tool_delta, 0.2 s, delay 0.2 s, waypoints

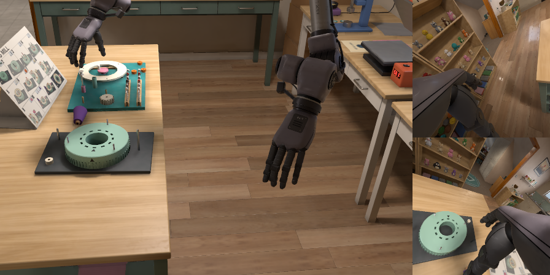R -386 636 1460, 0 100 0, -55 0 -83, 96, tips 15 -12 123, 26 105 124, 5 106 125, -16 106 122, -40 102 103. L 193 620 831, 0 100 0, 55 0 84, 96, tips 15 12 123, 26 -105 124, 5 -106 125, -16 -106 122, -40 -102 103. Base. Camera 947, 2 55 84, 100 -3 0

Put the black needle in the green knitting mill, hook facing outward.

R501500500500500500500 L500500500500500500500 B525547461
